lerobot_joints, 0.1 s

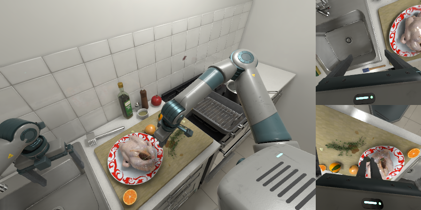R joints 120 25 -104 128 -82 72 82, 471 -44 161, 21 7 -98, -33 94 0, 14. L joints 122 61 -104 109 -71 99 -134, 527 377 220, 0 0 -100, -3 -100 0, 126. Torso joints 697. Base. Camera 111 161 788, 66 -35 -67, -50 -86 -4
{"right_j1.pos": 120.0, "right_j2.pos": 25.1, "right_j3.pos": -103.5, "right_j4.pos": 128.3, "right_j5.pos": -81.5, "right_j6.pos": 71.6, "right_j7.pos": 81.8, "right_grip.pos": 11, "left_j1.pos": 121.7, "left_j2.pos": 60.8, "left_j3.pos": -103.7, "left_j4.pos": 108.6, "left_j5.pos": -71.3, "left_j6.pos": 98.7, "left_j7.pos": -134.3, "left_grip.pos": 98, "t1.pos": 697.3, "forward.pos": 0.0, "left.pos": 0.0, "turn_left.pos": 0.0}

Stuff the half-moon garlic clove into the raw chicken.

{"right_j1.pos": 118.7, "right_j2.pos": 18.1, "right_j3.pos": -102.3, "right_j4.pos": 124.1, "right_j5.pos": -85.0, "right_j6.pos": 68.8, "right_j7.pos": 79.2, "right_grip.pos": 8, "left_j1.pos": 121.7, "left_j2.pos": 60.8, "left_j3.pos": -103.7, "left_j4.pos": 108.7, "left_j5.pos": -71.3, "left_j6.pos": 98.6, "left_j7.pos": -134.2, "left_grip.pos": 98, "t1.pos": 697.9, "forward.pos": 0.0, "left.pos": 0.0, "turn_left.pos": 0.0}
